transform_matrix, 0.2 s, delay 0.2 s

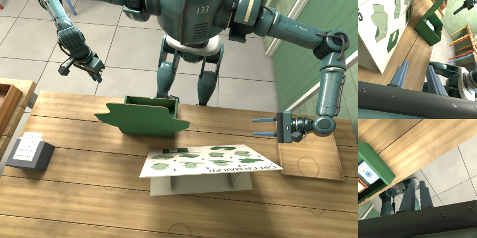R 375 -307 172, 0 0 -100, -17 -98 0, 12. L 401 365 146, 5 -87 -50, -80 -33 50, 39. Base. Camera 744 134 829, -39 -9 -91, -26 96 2
right matrix: 0.985 -0.174 0.000 0.375 -0.174 -0.985 0.000 -0.307 0.000 0.000 -1.000 0.172; gripper: 0.012
left matrix: 0.600 -0.799 0.046 0.401 -0.375 -0.331 -0.866 0.365 0.707 0.502 -0.499 0.146; gripper: 0.039
base: 0.000 0.000 0.000

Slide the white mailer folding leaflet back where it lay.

right matrix: 0.985 -0.174 0.000 0.375 -0.174 -0.985 -0.002 -0.306 0.000 0.002 -1.000 0.172
left matrix: 0.600 -0.799 0.046 0.401 -0.374 -0.331 -0.866 0.366 0.707 0.502 -0.497 0.145
base: 0.004 0.046 -0.027
